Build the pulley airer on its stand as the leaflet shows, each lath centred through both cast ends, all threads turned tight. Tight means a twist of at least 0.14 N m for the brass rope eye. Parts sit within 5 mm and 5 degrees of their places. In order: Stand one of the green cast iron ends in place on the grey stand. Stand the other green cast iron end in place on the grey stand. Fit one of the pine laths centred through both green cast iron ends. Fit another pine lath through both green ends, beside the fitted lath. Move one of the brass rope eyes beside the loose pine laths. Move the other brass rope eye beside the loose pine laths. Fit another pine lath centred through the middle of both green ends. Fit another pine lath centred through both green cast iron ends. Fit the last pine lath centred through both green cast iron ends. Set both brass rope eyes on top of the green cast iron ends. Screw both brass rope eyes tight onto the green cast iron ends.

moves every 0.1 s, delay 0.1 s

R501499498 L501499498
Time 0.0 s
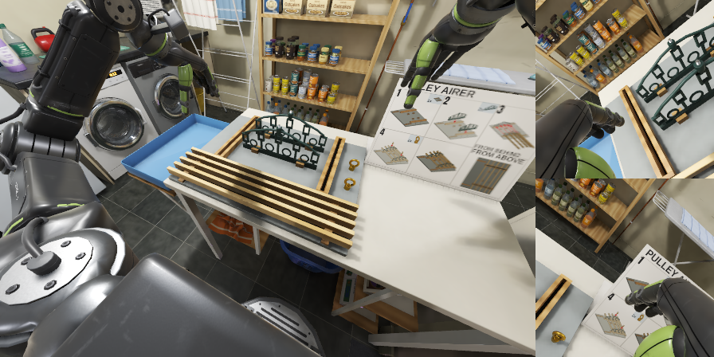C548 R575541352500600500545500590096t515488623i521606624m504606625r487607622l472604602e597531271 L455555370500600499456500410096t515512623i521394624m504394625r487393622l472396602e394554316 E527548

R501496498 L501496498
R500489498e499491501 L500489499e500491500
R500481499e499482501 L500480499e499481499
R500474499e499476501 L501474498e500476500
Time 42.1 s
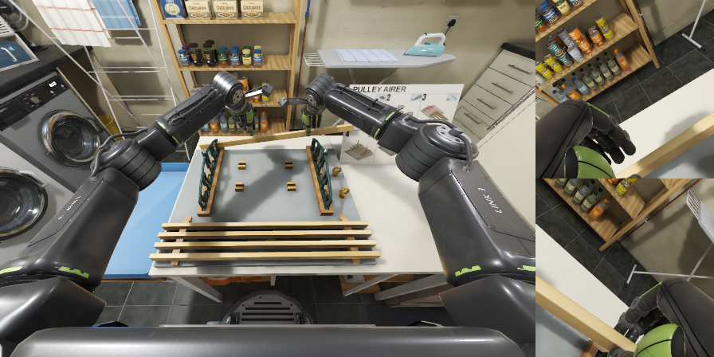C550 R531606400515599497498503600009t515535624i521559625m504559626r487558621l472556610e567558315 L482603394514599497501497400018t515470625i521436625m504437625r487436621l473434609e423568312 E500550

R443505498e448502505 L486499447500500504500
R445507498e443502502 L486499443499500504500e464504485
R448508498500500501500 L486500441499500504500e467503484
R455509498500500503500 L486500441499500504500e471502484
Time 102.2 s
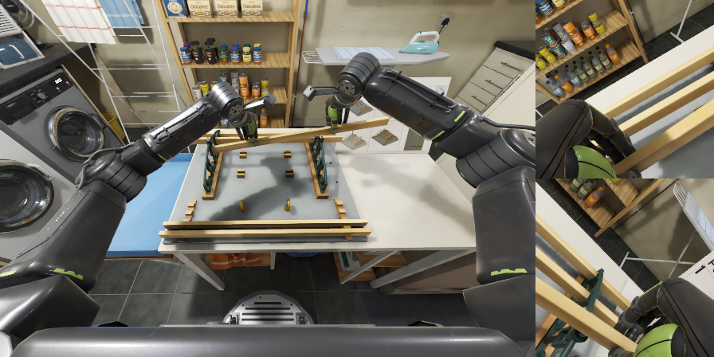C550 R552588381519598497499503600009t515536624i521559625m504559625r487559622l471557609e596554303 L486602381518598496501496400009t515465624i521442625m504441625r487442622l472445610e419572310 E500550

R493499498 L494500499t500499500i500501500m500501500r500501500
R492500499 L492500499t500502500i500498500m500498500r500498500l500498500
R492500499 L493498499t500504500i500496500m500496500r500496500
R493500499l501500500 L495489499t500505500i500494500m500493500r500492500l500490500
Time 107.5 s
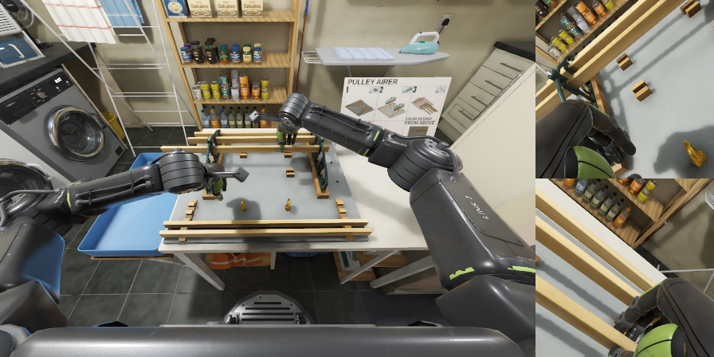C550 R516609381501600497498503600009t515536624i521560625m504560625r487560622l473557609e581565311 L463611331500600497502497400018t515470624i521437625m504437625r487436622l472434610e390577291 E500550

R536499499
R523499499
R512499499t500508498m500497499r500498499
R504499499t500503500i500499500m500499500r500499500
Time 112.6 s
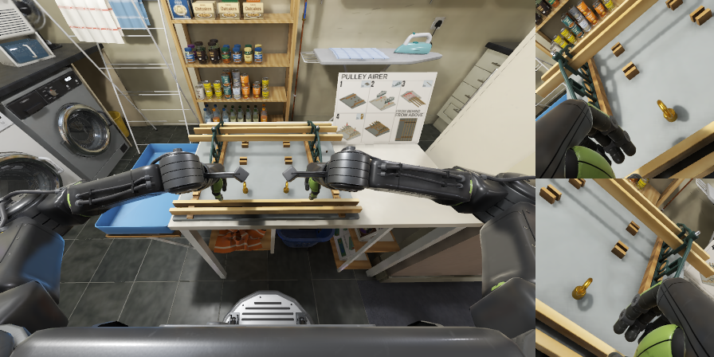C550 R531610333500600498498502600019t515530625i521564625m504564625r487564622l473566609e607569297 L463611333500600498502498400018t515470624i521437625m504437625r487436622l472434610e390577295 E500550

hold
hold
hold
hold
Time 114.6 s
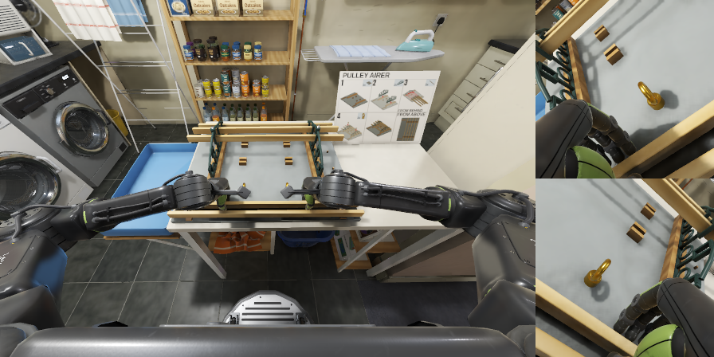C550 R531626332500600497498503600019t515530625i521564625m504564625r487564622l473566609e607577291 L463627332500600496501496400018t515470624i521437625m504437625r487436622l472434610e389584287 E500550

R500499499
Rt500506500i500494500m500495500r500495500l500496500 Lt500495500i500506500m500505500r501506500l500507499
Rt500501500i500494500r500494500l500496500 Lt500499500i500506500m500506500r501506500l500507499
Rt501506498i500497499m500499499r501499500l500494500 Lt500496499i500502499m500501499r500502499l500505500
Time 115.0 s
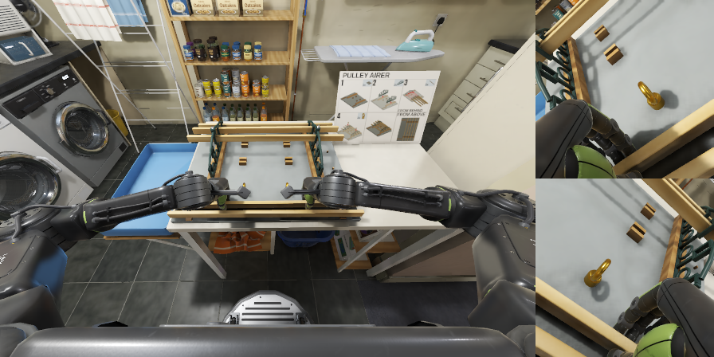C550 R531626332500600497498503600011t515534625i521559626m504559626r487559622l473561609e607577291 L463627332500600496501496400010t515467625i521442626m504442626r488442622l472442609e389584287 E500550

Rt501511496i499496498m500498499r501498499 Lt501490497i500503498m500501499r500502499
Rt502516494i499495497m500498498r501497499 Lt502484495i500504498r500502499
Rt501515495m500497499r500497499 Lm500503499r500502499
Ri500494498 Li499506498l500501499
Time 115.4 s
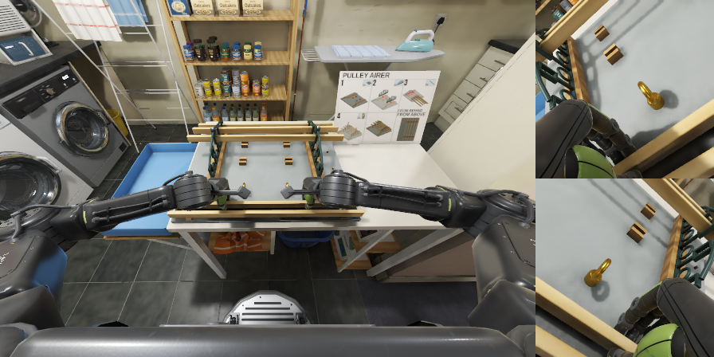C550 R531626332500600497498503600009t515535624i521559625m504559625r487558622l473556609e607577291 L463627331500600496501496400009t515466624i521442625m504442626r487442622l472445609e389584287 E500550

Lr501503499
hold
hold
Lr500503499
hold
hold
L499499500
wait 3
R500495499 L500495499
R501490499 L501490499
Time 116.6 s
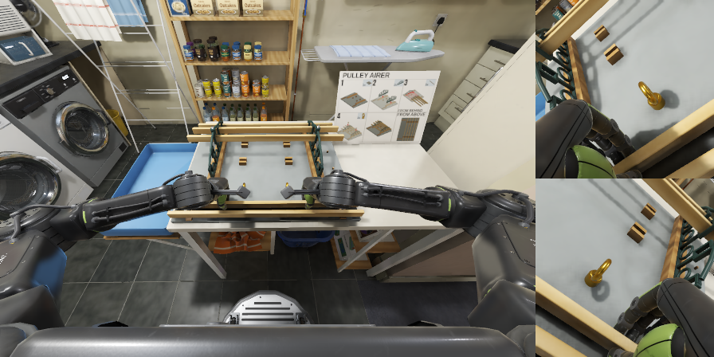C550 R530626332500600497498503600009t515535624i521559625m504559625r487558622l473556609e607577291 L463627332499600496501496400009t515466624i521442625m504442626r487442622l472445609e389584287 E500550

R505482500 L504483499
R511475500500500499500e508484498 L511478499500500499500
R524470500500500497500e516477491 L524476500500499498500e518495521
R537468501501500496500e524475481 L536476501501499496500e529497527
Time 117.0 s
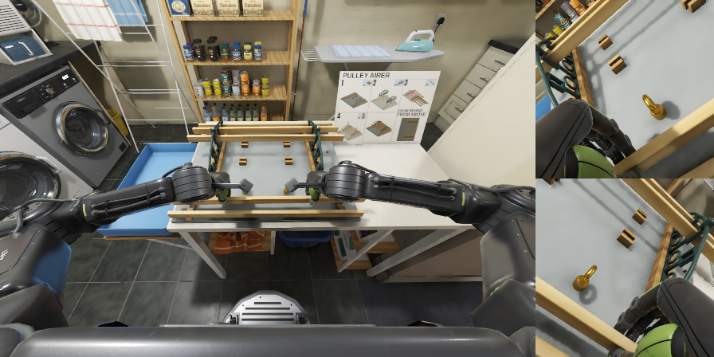C550 R536617332502600498498503600009t515535624i521559625m504559625r487558622l473556609e611570290 L468619332501600496501496400009t515466624i521442625m504442626r487442622l472445609e394582292 E500550

R546467502501501496500 L546476502501500496500
R549467504500501496500 L550477504500500496500
R544469512500500496500 L544480512500499495500
R534472523500500496500 L535483522501499495500
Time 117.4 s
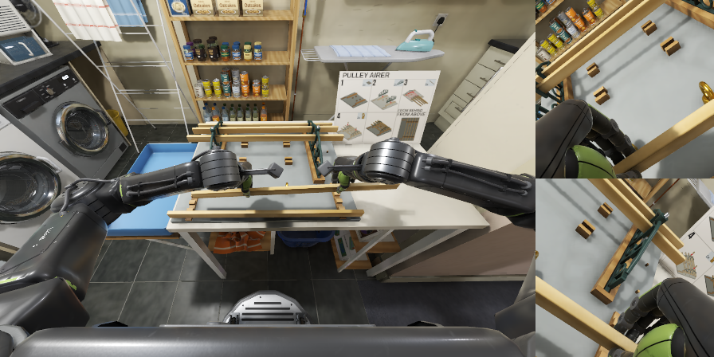C550 R555603335508600498498502600009t515535624i521559625m504559625r487558622l473556609e621561278 L488610335508600497501497400009t515466624i521442625m504442626r487442622l472445609e410582304 E500550

R521477538500500496500 L521487537501500496500
R510482550500501496500 L510489550500500497500e513488510
R504485556500501497500 L504491556500500497500t500486495i500506498m500504498e511487509
R502486557501500498500 L502491558501500497500e513488509
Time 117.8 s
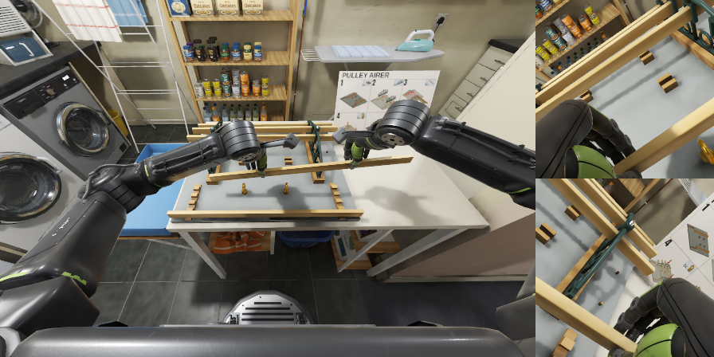C550 R562595355513599497498503600009t515535624i521559625m504559625r487558622l473556609e616558285 L495605354512599497501496400009t515465624i521442625m504442626r487442622l472445609e418577309 E500550

R499489555501500498500e475494530 L499493556e515490508
R497492552 L496494553501499498500e515490507
R494497542 L493499542
R492503530 L492503531
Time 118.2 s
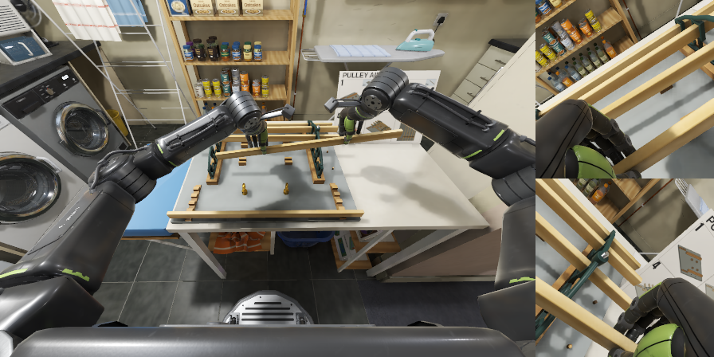C550 R562592375515599497498503600009t515535624i521559625m504559625r487558622l473556609e608557294 L495604374514599496501496400008t515465624i521442625m503442625r487442622l472445609e423574311 E500550

R493504515 L492504517
R495504505t501513496r500496498 L494503506
L497502500
R499500499
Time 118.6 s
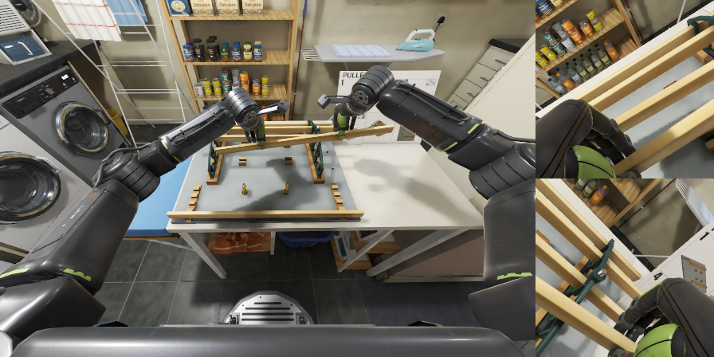C550 R560595381515599498498502600009t515535624i521558625m504559625r487558622l473556609e602557299 L493606380514599497501497400009t515466624i521442625m503442625r487442622l472445609e425574312 E500550

hold
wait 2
L498499499
R498498498 L497498499
hold
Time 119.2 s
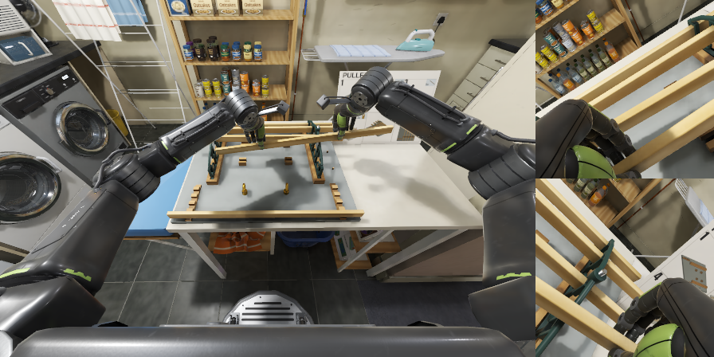C550 R560595381515599498498502600009t515535624i521558625m504559625r487558622l473556609e602558299 L493606381514599497501497400009t515466624i521442625m503442625r487442622l472445609e425574312 E500550

hold
hold
R497499498 L497500498
R495500498 L495500497
R493500498 L493500498
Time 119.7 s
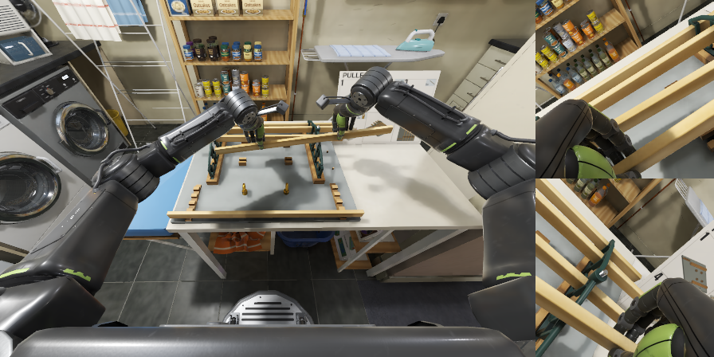C550 R559595381515599498498502600009t515535624i521558625m504559625r487558622l473556609e602558299 L492606380514599497501497400009t515466624i521442625m503442625r487442622l472445609e424574311 E500550

R493499498 L492500499t501487496r500504498
R493498498 L492500499
R494498499 L493499498
R495498499 L494498498
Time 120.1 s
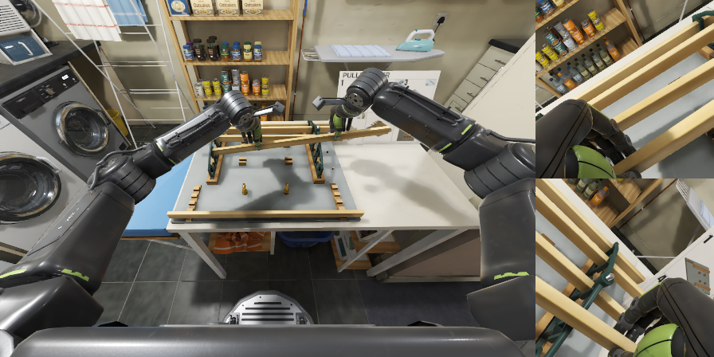C550 R556595381515599498498502600009t515535624i521558625m504559625r487558622l473556609e601558300 L489607380514599497501497400009t515466624i521442625m504442625r487442622l472445609e422574311 E500550

R495498499 L494498499
R494499499 L493499499
R493500499 L493500499
L495500499
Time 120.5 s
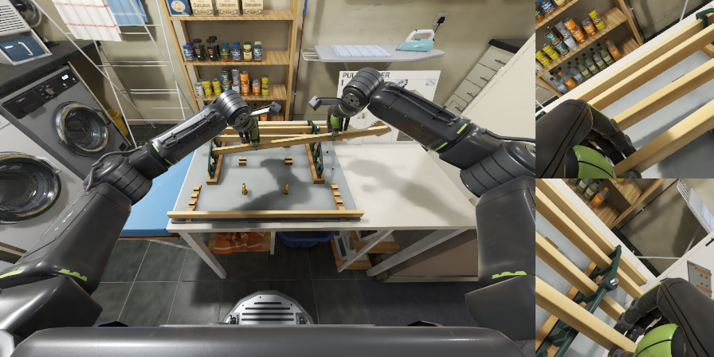C550 R554595381515599498498502600009t515535624i521558625m504559625r487558622l473556609e599558301 L487607380514599497501497400009t515466624i521442625m504442625r487442622l472445609e420575310 E500550

hold
hold
hold
hold
hold
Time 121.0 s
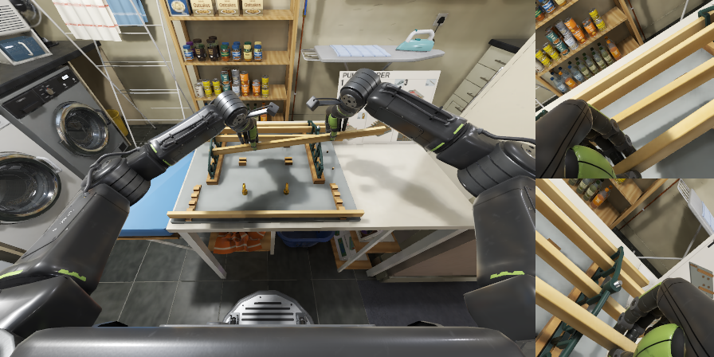C550 R553595381515599498498502600009t515535624i521558625m504559625r487558622l473556609e599558301 L486607380514599497501497400009t515466624i521442625m504442625r487442622l472445609e420575310 E500550

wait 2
R498499498 L496499499t500493498i500503499m500502499r500501499
R495499498 L493500499t499500500i500501500m500501500r500501500
R492500499 L491500499t500502500i500498500m500498500r500498500l500498500
R492500499 L491498498t500504500i500496500m500495500r500496500l500495500
R493500499 L495489498t500505500i500493500m500493500r500492500l500489500
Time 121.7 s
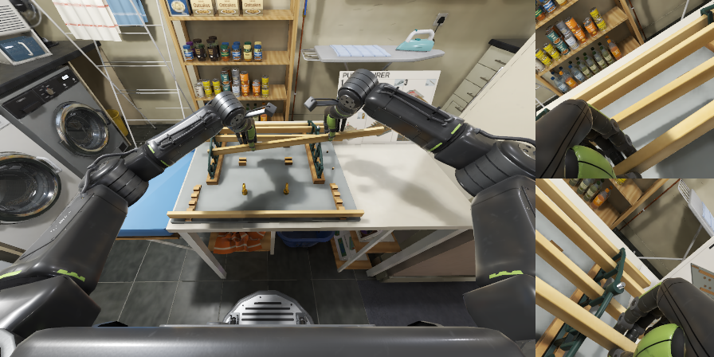C550 R551596381515599498498502600009t515535624i521558625m504559625r487558622l473556609e598558302 L484607380514599497501497400012t515468625i521441625m503441625r487441622l472444609e418575309 E500550

R492499499 L499478498t500504500
R485500498 L501472499r501496500l500492500
R476502498 L500474498t500498500i500501500m501501500r501501500l500498501
R461504499e475500515 L497485491e496491501
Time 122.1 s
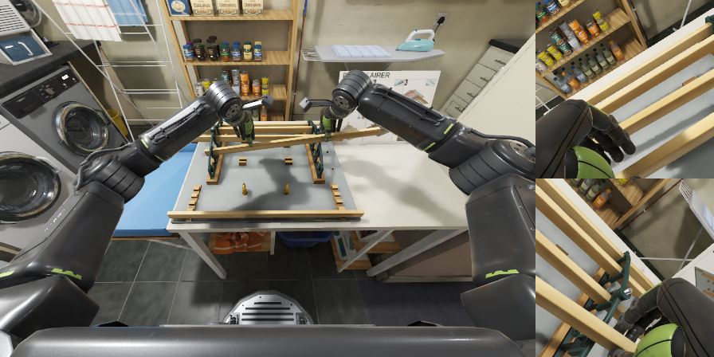C550 R546596380515599498498502600009t515535624i521558625m504559625r487558622l473556609e594559305 L483599380514599497502497400022t515472625i521435625m503435625r487434622l472433609e418571311 E500550

R449506499e466500518 L494496482500500501500
R443506498501500499500e459502519 L488503469500500503500m500501500l500501500
R442507498e456503517 L485505456500501504500
R443507498e453503515 L483506448500501504500
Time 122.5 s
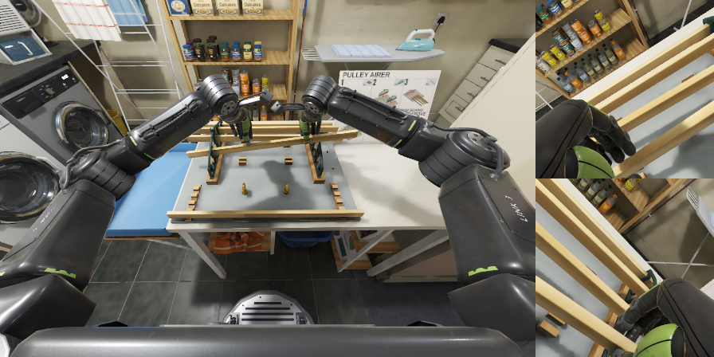C550 R528599380515599498498502600009t515535624i521558625m504559625r487558622l473556609e583559310 L481597373512599497502497400018t515470625i521437625m504436625r487436622l472434610e413570308 E500550

R445507498e454502511 L483507444499500505500
R448509498501500502500 L483507442499500505500
R454510498501500503500 L483508443499500505500
R472512499500500505500 L483511445499500505500
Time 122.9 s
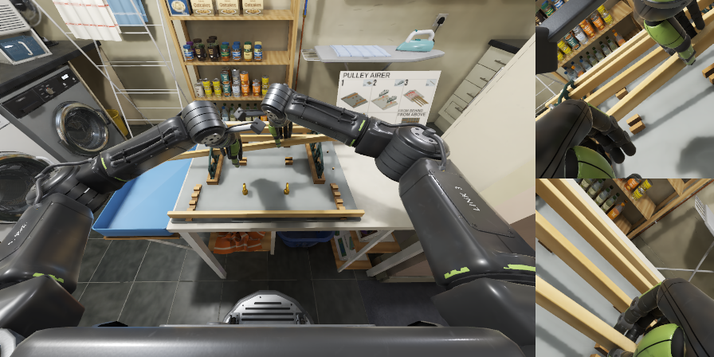C550 R502604380514599499498502600009t515535624i521558625m504559625r487558622l473556609e561561316 L473600347505600498501498400018t515470625i521437625m504437625r487436622l472434609e400574300 E500550

R489514499500500507500 L483513449499500504500
R502515499500501508500 L486517457499500503500
R506512499501500508500 L488520465e483506482
R507507500501500506500 L491518476
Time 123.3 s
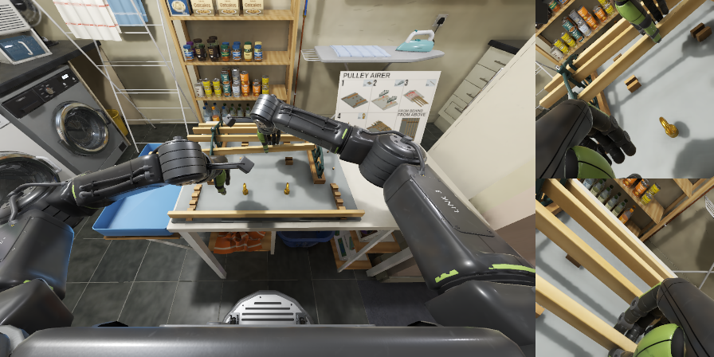C550 R497610380505600498498502600009t515535624i521558625m504559625r487558622l473556609e562566315 L466607328501600498501498400018t515470625i521437625m504437625r487436622l472434609e392577292 E500550

R506503500 L493513486
R503501499t500513496r501497499 L497506494
R502500499
L501499499
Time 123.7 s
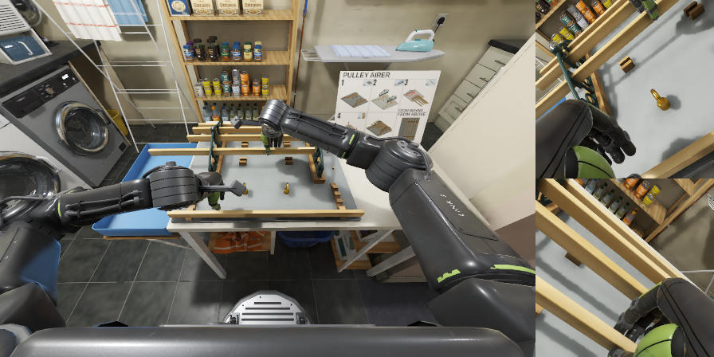C550 R498611380501600499498501600009t515535624i521558625m504559625r487558622l473556609e565567315 L463611323500600497501497400018t515470625i521437625m504437625r487436622l472434609e389578289 E500550

hold
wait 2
L502499499
R502499499 L503499499
hold
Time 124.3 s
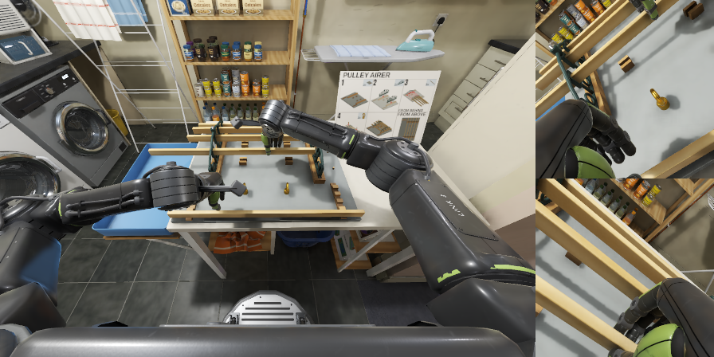C550 R499611380501600499498501600009t515535624i521558625m504559625r487558622l473556609e565567315 L463611323500600497501497400018t515470625i521437625m504437625r487436622l472434609e389578289 E500550

hold
hold
R504498499
R506498499
R506499499
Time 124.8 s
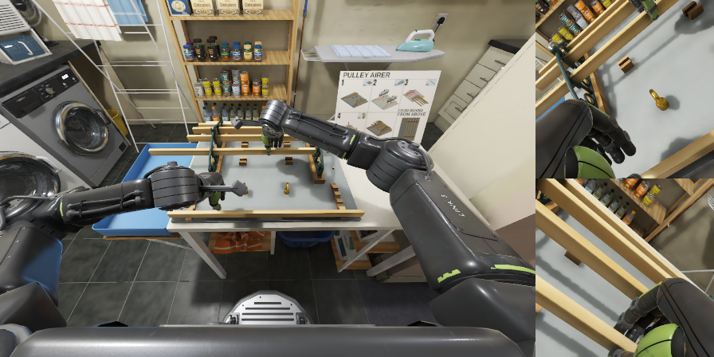C550 R500611380501600499498501600009t515535624i521558625m504559625r487558622l473556609e566567314 L463611323500600497501497400018t515470625i521437625m504437625r487436622l472434609e389578289 E500550

R505499499
R506498499
R506498499
R507499499
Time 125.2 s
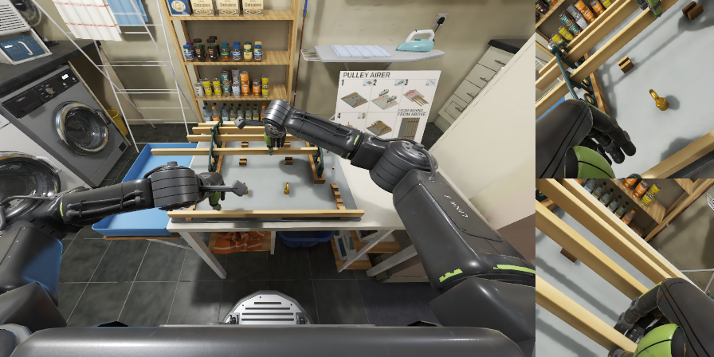C550 R502611380501600499498501600009t515535624i521558625m504559625r487558622l473556609e567567314 L463611323500600497501497400018t515470625i521437625m504437625r487436622l472434609e389578289 E500550

R507499499
R508499499
R507498499
R505498499
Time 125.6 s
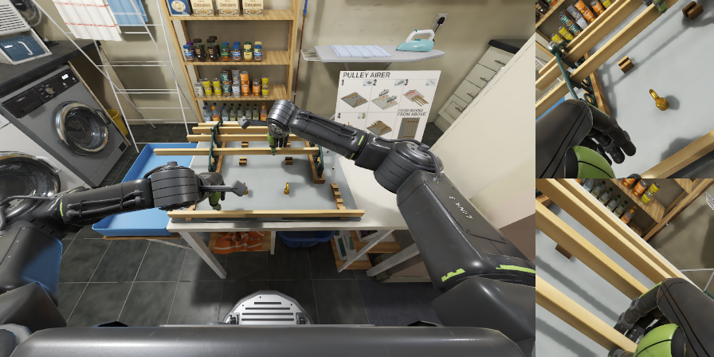C550 R504611380501600499498501600009t515535624i521558625m504559625r487558622l473556609e569568314 L463611323500600497501497400018t515470625i521437625m504437625r487436622l472434609e389578289 E500550

R503499499
hold
hold
R511498499
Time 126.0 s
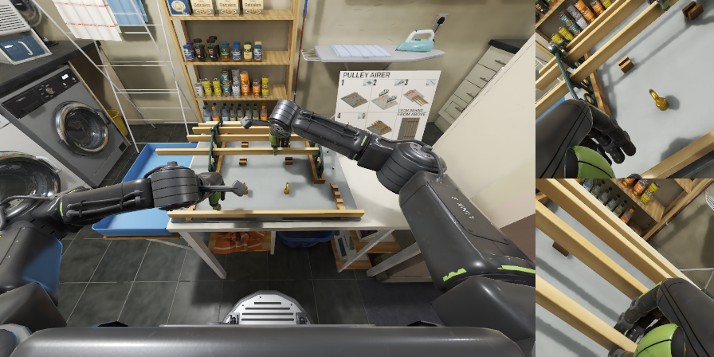C550 R505611380501600499498501600009t515535624i521558625m504559625r487558622l473556609e570568313 L463611323500600497501497400018t515470625i521437625m504437625r487436622l472434609e389578289 E500550

R524498499e518498496
R537499499e529497492
R545499500499500501500
R544500499
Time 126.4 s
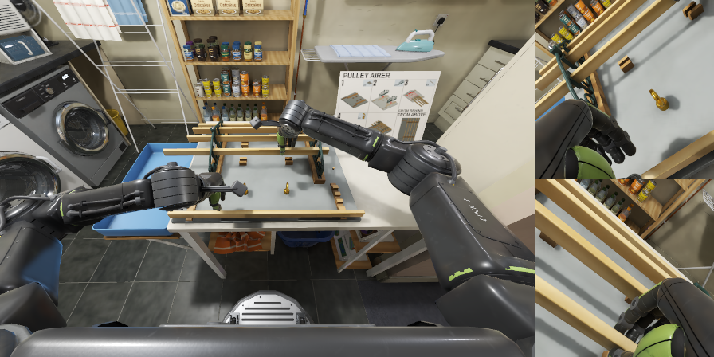C550 R516612380501600499498501600009t515535624i521558625m504559625r487558622l473556609e582568310 L463612323500600497501497400018t515470625i521437625m504437625r487436622l472434609e389579289 E500550

R536499499
R523499499
R513499499t500509498i499496499m500498500r500497499
Rt500503499i500499500m500499500r500499500
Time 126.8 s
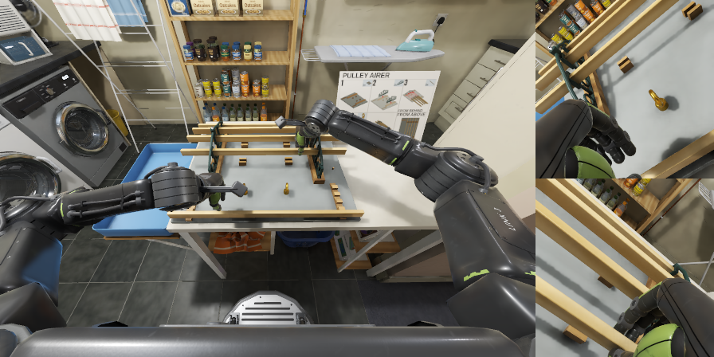C550 R529612381500600498497502600009t515535624i521559625m504559625r487558622l473556609e589568306 L463612323500600497501497400018t515470625i521437625m504437625r487436622l472434609e389579289 E500550

Rt500499500i500501500m500501500r500501500l500501500
R500499499t500497500i500503500m500503500r500503500l500503500
Rt500495500i500505500m500505500r500504499l500506500
Rt500494500i500505500m500505500r500506500l500507500
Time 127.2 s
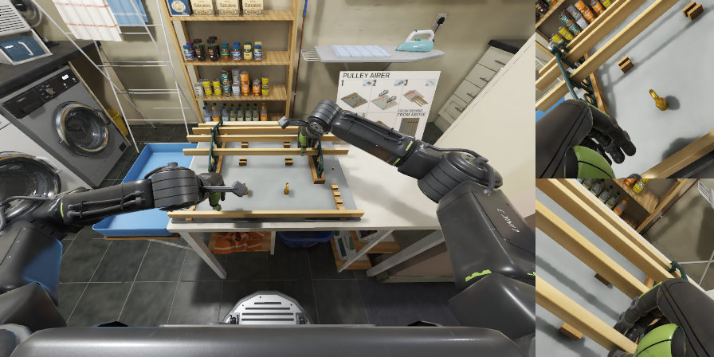C550 R530612381500600498498502600014t515533625i521561626m504561626r487560622l473558609e589568306 L463612323500600497501497400018t515470625i521437625m504437625r487436622l472434609e389579289 E500550

Rt500497500l500508500
Ri500501500
hold
hold
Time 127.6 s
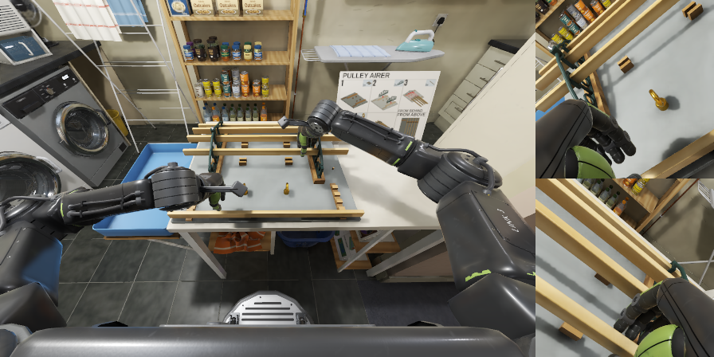C550 R530612381500600498498502600022t515529625i521565626m504565626r487565622l473567609e589568306 L463612323500600497501497400018t515470625i521437625m504437625r487436622l472434609e389579289 E500550

R500497499
R500490499
R500482499
R501478499
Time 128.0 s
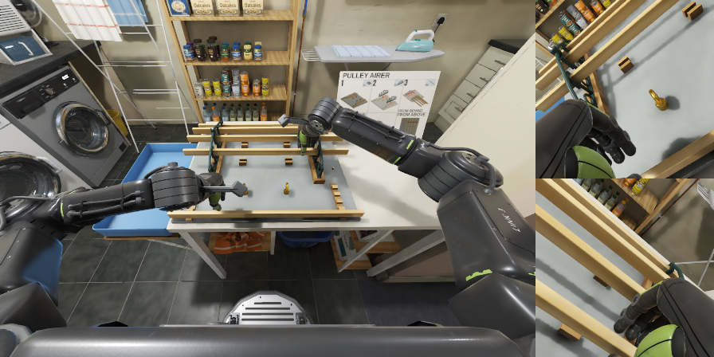C550 R530608381500600498498502600022t515529625i521565626m504565626r487565622l473567609e589566307 L463612323500600497501497400018t515470625i521437625m504437625r487436622l472434609e389579289 E500550

R501480497t500502500i500499500m500498500r500498500l500499500
R501487489e505492499
R500495478i500499500
R501499461
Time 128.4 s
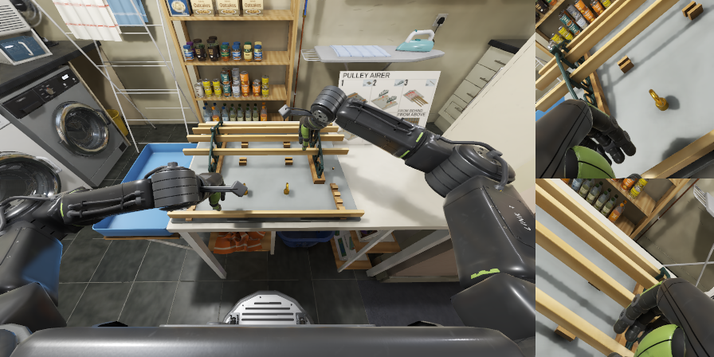C550 R530603376501600498498502600019t515530625i521564626m504563626r487564622l473566609e592563306 L463612323500600497501497400018t515470625i521437625m504437625r487436622l472434609e389579289 E500550

R501499446
R501499438
R501499435499501501500e521500484
R501501434e518499485
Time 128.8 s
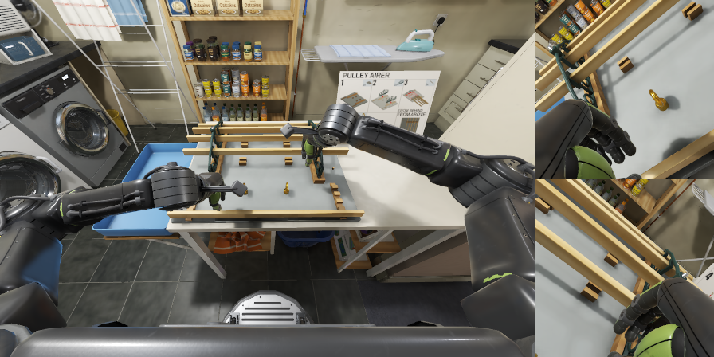C550 R530603352500600499498501600018t515531625i521564626m504563626r487564622l473566609e602565299 L463611323500600497501497400018t515470625i521437625m504437625r487436622l472434609e389578289 E500550

R501503435e516502486
R500509442498500500500e512506489
R500515453
R500516468
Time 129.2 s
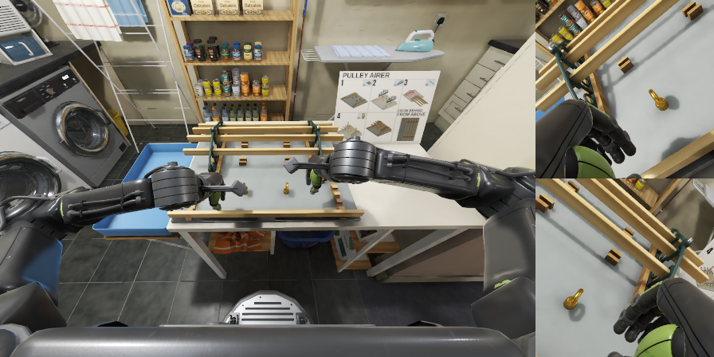C550 R531607328499600498499502600018t515531625i521564626m504563626r487564622l473566609e608567294 L463612323500600497501497400018t515470625i521437625m504437625r487436622l472434609e389579290 E500550

R500513480
R500507490
hold
hold
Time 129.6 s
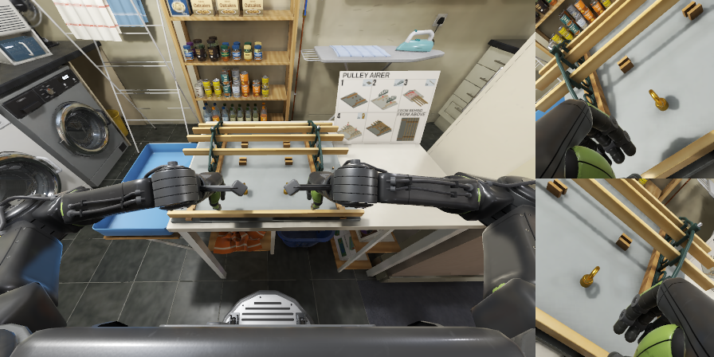C550 R531610323499600497499503600018t515531625i521564626m504563626r487564622l473566609e608569293 L463611323500600497501497400018t515470625i521437625m504437625r487436622l472434609e389578290 E500550

hold
hold
hold
R499500499
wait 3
R500505500 L500506499
